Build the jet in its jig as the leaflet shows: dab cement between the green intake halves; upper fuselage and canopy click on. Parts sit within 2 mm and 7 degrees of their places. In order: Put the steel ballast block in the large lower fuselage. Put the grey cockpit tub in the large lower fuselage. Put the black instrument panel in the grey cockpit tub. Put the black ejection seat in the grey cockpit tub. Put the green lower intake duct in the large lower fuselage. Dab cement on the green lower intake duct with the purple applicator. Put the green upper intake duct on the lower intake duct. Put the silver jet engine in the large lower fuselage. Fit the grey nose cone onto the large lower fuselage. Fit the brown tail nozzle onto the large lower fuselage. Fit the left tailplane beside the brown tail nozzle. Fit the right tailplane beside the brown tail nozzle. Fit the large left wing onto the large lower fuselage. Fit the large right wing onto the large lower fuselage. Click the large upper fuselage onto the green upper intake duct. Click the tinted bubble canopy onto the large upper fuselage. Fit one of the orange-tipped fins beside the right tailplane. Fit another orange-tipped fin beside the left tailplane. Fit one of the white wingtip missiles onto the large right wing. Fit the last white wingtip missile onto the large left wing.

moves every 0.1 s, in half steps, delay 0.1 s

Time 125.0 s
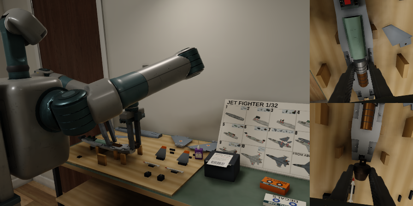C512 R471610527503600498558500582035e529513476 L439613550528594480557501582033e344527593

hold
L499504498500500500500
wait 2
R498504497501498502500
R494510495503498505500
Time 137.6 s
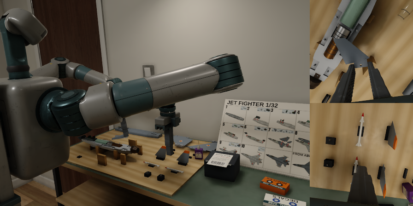C512 R510610499500600500558500582000e547519427 L457606559514599503483500599029e372513587

L501484404502418499500
L502484406502420496500
R497498500 L502490416502428496500
L501502428502440496500e566482461
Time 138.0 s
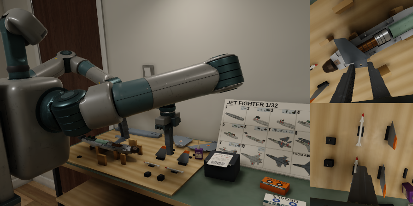C512 R510610499500600500558500582000e547519427 L458604543511599510440499580029e384505580

L499520450500456497500e553498471
L500538468500472497500
L499542484
L497528492
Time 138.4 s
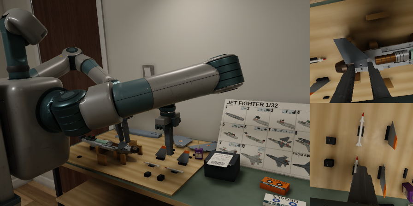C512 R510610499500600500558500582000e547519427 L458606533510599514420499559029e394503574

hold
hold
hold
hold
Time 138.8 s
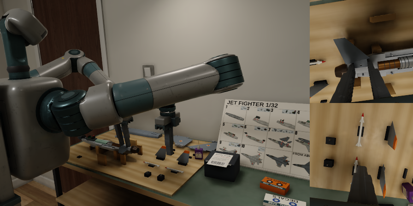C512 R510610499500600500558500582000e547519427 L458610532510599514418500558029e396506574

L498502501500498500500
L500506503
L498508501
L498508501
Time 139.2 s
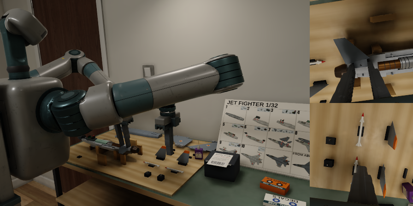C512 R510610499500600500558500582000e547519427 L458611532509599514418500557029e396506574

L497506500
L497504500
L497504500
L497504500
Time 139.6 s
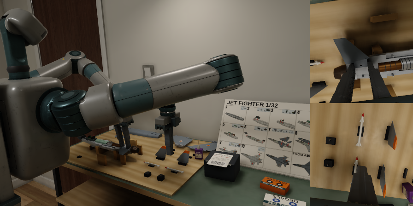C512 R510610499500600500558500582000e547519427 L458612532509599514418500557029e396507574

L497504500
L499504498
hold
hold
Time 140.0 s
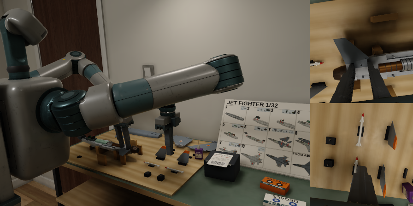C512 R510610499500600500558500582000e547519427 L458613532509599514418500557029e397508574

L497498500
hold
hold
hold
hold
L496498501
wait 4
L497498500500500500511
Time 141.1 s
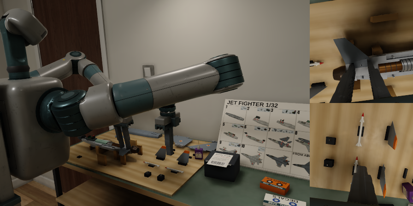C512 R510610499500600500558500582000e547519427 L458613532510599514418500557029e396508575

hold
hold
hold
L497494500
L497484500
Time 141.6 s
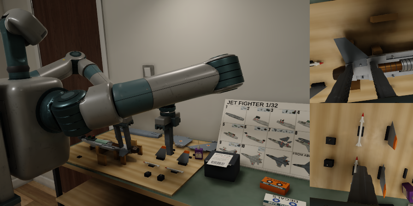C512 R510610499500600500558500582000e547519427 L458613532509599514418500557040e396508575

L497470500
L498458501502498499500
L498458501
hold
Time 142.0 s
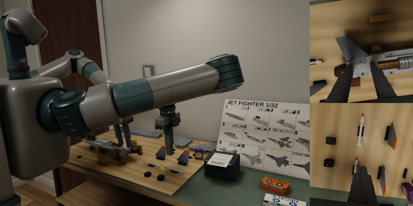C512 R510610499500600500558500582000e547519427 L458609532510598514418500557040e395506574

L497486500
hold
hold
hold
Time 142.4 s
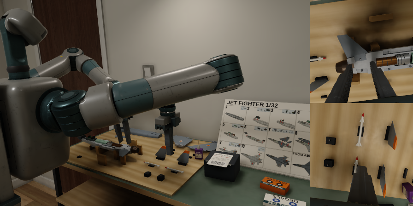C512 R510610499500600500558500582000e547519427 L458606533510598515417500556040e395503574

L489504522498506501500
L481508550496512505500
L470514582495520511500e441520538
L463518604495524513500e432524543
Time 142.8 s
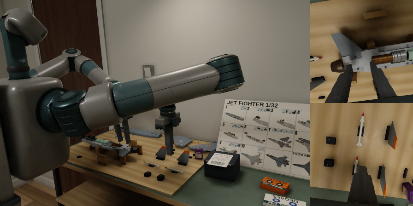C512 R510610499500600500558500582000e547519427 L457607537508599513420499560040e392504576

L459522616495528513500e425526543
L457522620495528513500
L455520621494530512500
L456520621492530513500
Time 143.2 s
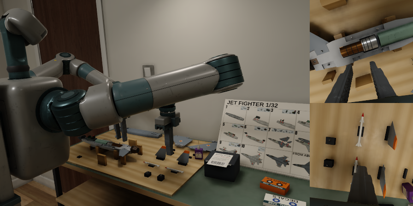C512 R510610499500600500558500582000e547519427 L450610557502600509430495572040e380508583

L457522623492530513500
L457522623492530513500
L456522621494530512500
L456520621494530512500
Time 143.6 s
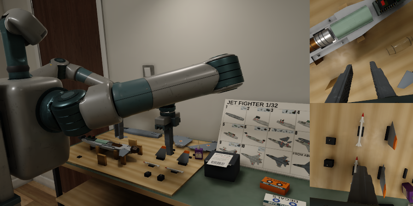C512 R510610499500600500558500582000e547519427 L443614578496600504445495583040e369515588

L456520621491530511500
L457520623491530511500
L457520623491530511500e499536506
L459520619490528510500
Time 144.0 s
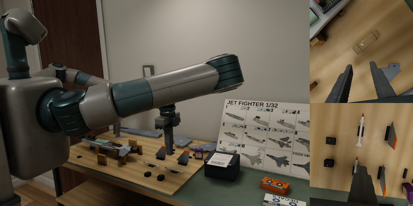C512 R510610499500600500558500582000e547519427 L436618599489599499460497592040e363522591

L463516604491526509500
L468514583493522507500
L479508551
hold
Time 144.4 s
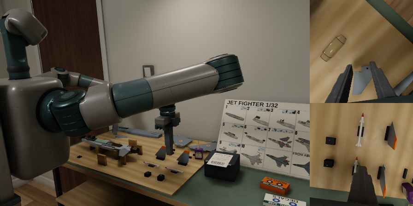C512 R510610499500600500558500582000e547519427 L430621616484599495474501597040e364527591

hold
hold
hold
hold
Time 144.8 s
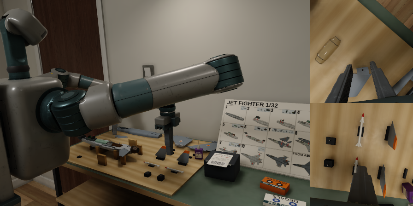C512 R510610499500600500558500582000e547519427 L430621618483598496475500597040e365529591

hold
L500498500
hold
hold
L499498498
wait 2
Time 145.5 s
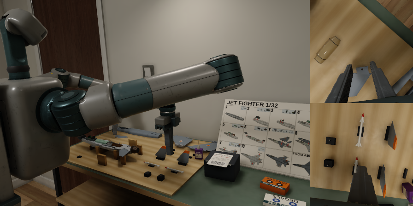C512 R510610499500600500558500582000e547519427 L430621618483598496475500597040e365529591

L499510498
L500522500500502500500
L500528500
L498524501
L497516500
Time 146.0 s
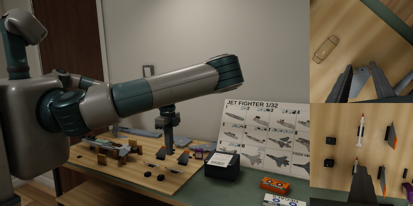C512 R510610499500600500558500582000e547519427 L430624618483598496476500597040e366530591

L497506500
hold
hold
L499498498500500500497
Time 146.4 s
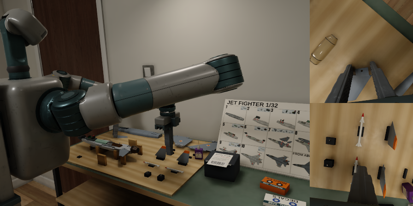C512 R510610499500600500558500582000e547519427 L430627618483598496476500597040e366532591

hold
L499498498500500500497
hold
L497498500500500500497
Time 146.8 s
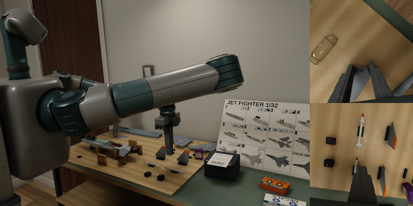C512 R510610499500600500558500582000e547519427 L430627618483598496476500597034e366532591

hold
L497498500500500500497
hold
L499498498502500499497
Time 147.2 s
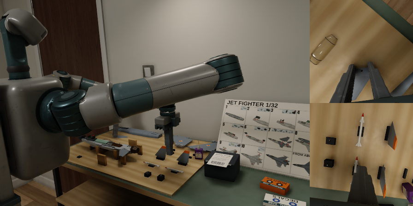C512 R510610499500600500558500582000e547519427 L430627618483598496476500597029e367532591

hold
L499496498
L498488497
L499476496
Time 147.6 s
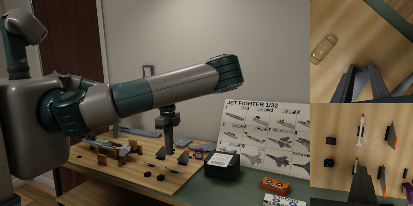C512 R510610499500600500558500582000e547519427 L430626618483599496476500597029e366532591

L505464482500496500500
L511458463500490500500
L523460432499482498500
L532464407499476498500
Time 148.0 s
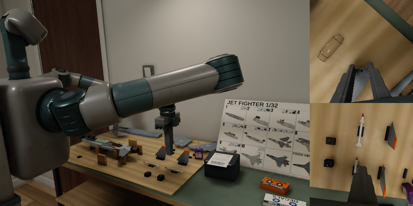C512 R510610499500600500558500582000e547519427 L432621614483599496473500596029e366529591

L540468389499472498500e523468491
L544470381500470500500
L544468379500470500500
L543470377500470500500
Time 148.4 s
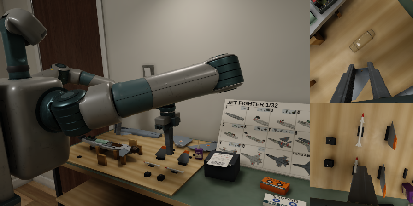C512 R510610499500600500558500582000e547519427 L439616596485599493458500591029e368523590

L543468377499470498500
L543470377497470500500
L543468377497470500500
L544468379497468500500e553470475
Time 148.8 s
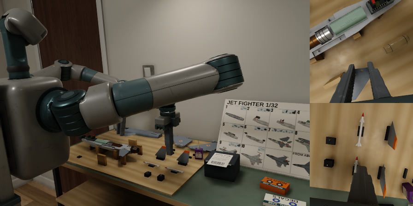C512 R510610499500600500558500582000e547519427 L447611576487599491443500582029e374517587

L543468377498468501500
L544470379498468501500
L543470380498470501500
L541474384497472500500
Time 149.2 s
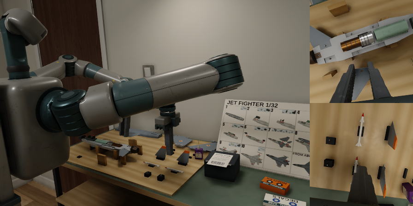C512 R510610499500600500558500582000e547519427 L455606555488599488428500570029e383512583

L534486403497476500500
L525504421497480500500
L516528450
L508542470500492500500
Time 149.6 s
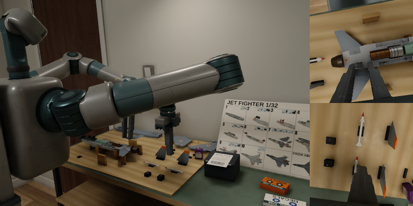C512 R510610499500600500558500582000e547519427 L461604539490598486419500559029e392509578

L501536487
hold
hold
hold
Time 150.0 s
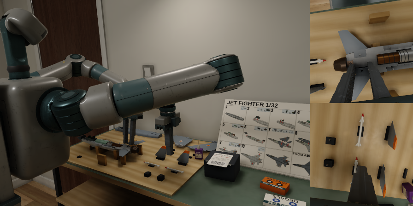C512 R510610499500600500558500582000e547519427 L462610537490598486418500557029e395511577

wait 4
L497498502
hold
hold
hold
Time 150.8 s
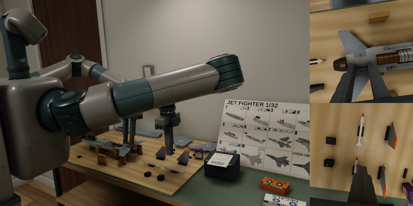C512 R510610499500600500558500582000e547519427 L461610537490598486418500557029e395512577

hold
L498502497
L498506497
L498508497
L497508500
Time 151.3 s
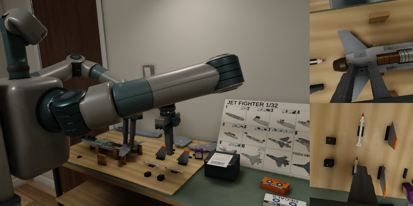C512 R510610499500600500558500582000e547519427 L461611537490598486418500557029e395512577

L497508500
L497506500
L497504500
L497504500
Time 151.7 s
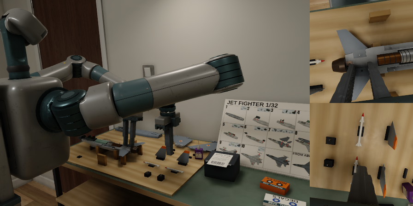C512 R510610499500600500558500582000e547519427 L461612537490598486418500557029e396513577

L497504500
hold
hold
hold
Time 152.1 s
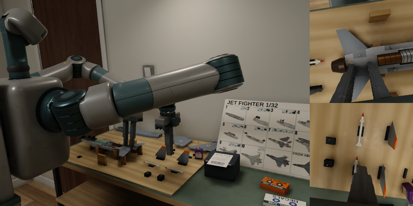C512 R510610499500600500558500582000e547519427 L461613537490598486418500557029e396514577

L497500500500500500511
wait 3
L497496500
L497488500
L499478498
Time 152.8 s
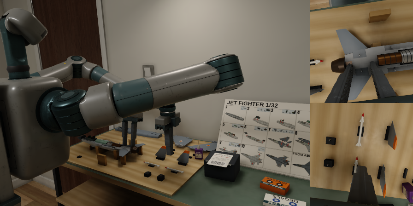C512 R510610499500600500558500582000e547519427 L461613537490598486418500557040e396514577

L499464498
L499454498499502498500
L497464500
L497480500
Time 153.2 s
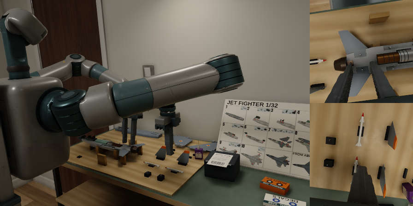C512 R510610499500600500558500582000e547519427 L462608537490598486418500557040e395511577

hold
hold
hold
hold
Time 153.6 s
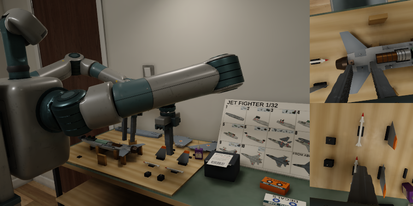C512 R510610499500600500558500582000e547519427 L462606537490598485419500558040e394510577

R503496522500510500540 L479496515502500499500
R511494551500524500540 L456494531503500498500
R520490584500538500540e489490571 L427492553505500497500e427478529
R523488606500548500540e483488587 L406490568507500495500e405476535
R529486619502556499540e478490598 L395490576508500494500
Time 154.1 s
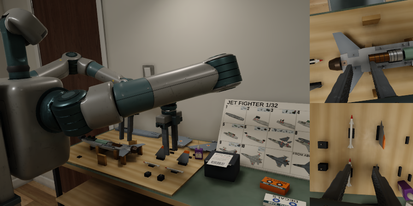C512 R512610506500600500566500575049e546518432 L456605541491599487419500558040e388508579

R530488623502558499532e475496600 L392488576508500494500
R532494622502558499500e472504603 L392490576508500494500
R530504620502556499500e467508603 L393488577509500496500
R532516619502556499500 L392490576509500496500
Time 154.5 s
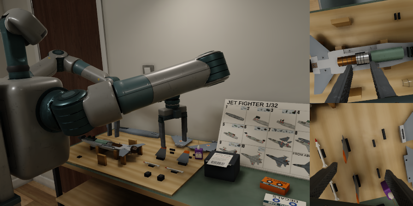C512 R517608527500600499587501549110e542517449 L439604554495599491419501558040e368504585

R530526620502556499500 L392488576509500496500
R532532619502556499500 L392490576507500495500
R530534620502556499500 L395488576507500495500e374506501
R532536619503556498500 L408490567508500497500
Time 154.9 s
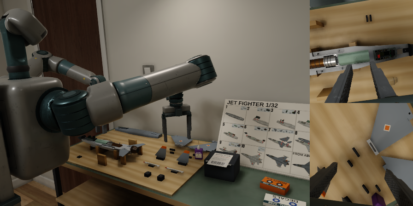C512 R522612547499600499598501518110e536521466 L421602567498600496419501558040e345504588

R531536615503556498500 L425492553506500498500
R528532600503548498500 L453494530504500499500
R523526582502540499500 L478496513
R516516550502524499500
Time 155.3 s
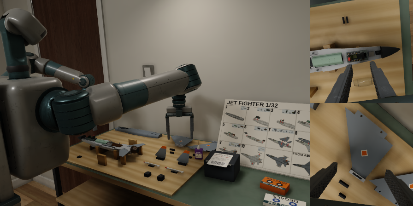C512 R527618567499600499599501486110e526529484 L407601577500600499419501558040e327505587

R509508523
hold
hold
hold
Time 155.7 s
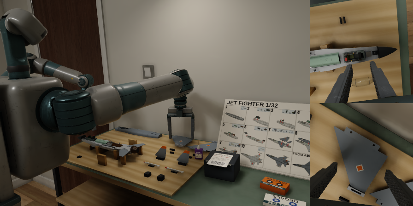C512 R529620574499600500597501476110e521533491 L406601578500600500419500558040e326505587

hold
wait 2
L502498496
R501498494
hold
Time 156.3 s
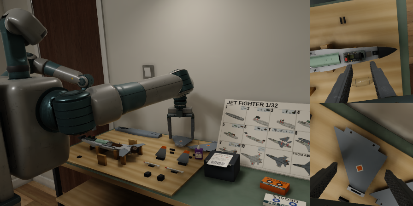C512 R529620574499600500597501476110e521533490 L406601578500600500419500558040e327505587

hold
hold
hold
R499514498
R497528500499502498500
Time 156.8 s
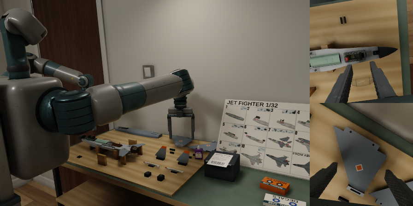C512 R530620573499600500597501476110e521533490 L406601578500600500419500558040e327505587

R496536498
R497528500
R499516498502500499500
hold
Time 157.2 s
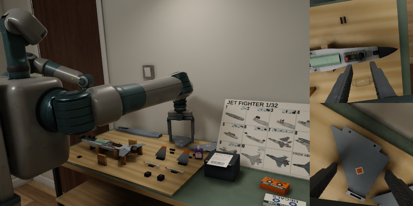C512 R529625574500600499597500475110e520536491 L406601578500600500419500558040e327505587

hold
hold
R498498497500500500497
hold
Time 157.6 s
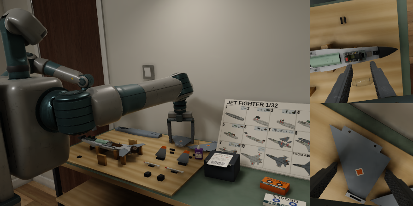C512 R529627574500600500597500475110e520536491 L406601578500600500419500558040e327505587

R498498497500500500497
R500498497
R500498497500500500497
hold
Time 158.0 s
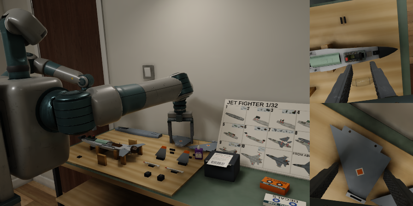C512 R529627574500600500597500475104e520536491 L406601578500600500419500558040e327505587

R499498498500500500497
hold
R499498498500500500497
hold
